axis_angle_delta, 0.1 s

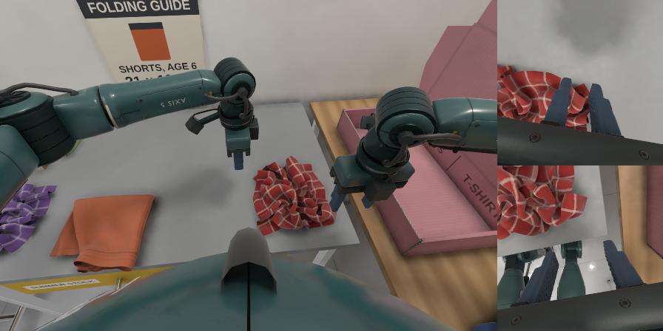R 351 -200 912, 1 -1 -100, 12 -99 1, 56. L 487 25 884, 1 0 -100, 99 10 1, 23. Base. Head 0 50. Camera 106 0 1315, 64 0 -76, 0 -100 0

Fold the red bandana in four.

right position: 0.0 0.0 0.0
left position: 0.8 -3.0 -1.1; rotation: -0.45 -0.84 -0.31 0.2
base: 0.0 0.0 0.0
